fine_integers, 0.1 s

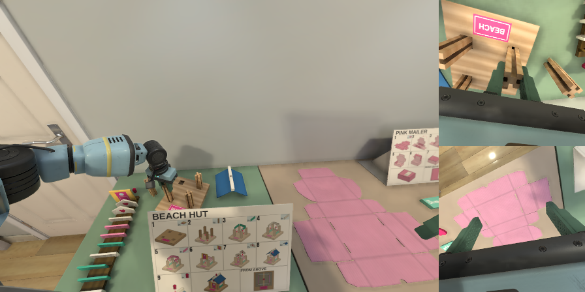R 323 -468 333, 1 -1 -100, 1 100 -1, 110. L 532 274 116, 1 0 -100, 20 98 0, 25. Base. Head 5 38. Camera 157 7 662, 79 7 -62, 9 -100 0
32344,-46833,33283,111,31331,-93,11000,53232,27402,11550,3106,31191,44,2456,0,0,0,883,6628

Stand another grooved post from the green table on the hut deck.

32380,-46818,33266,112,31337,-96,11000,53232,27403,10810,3116,31181,42,0,5,-3,0,878,6629
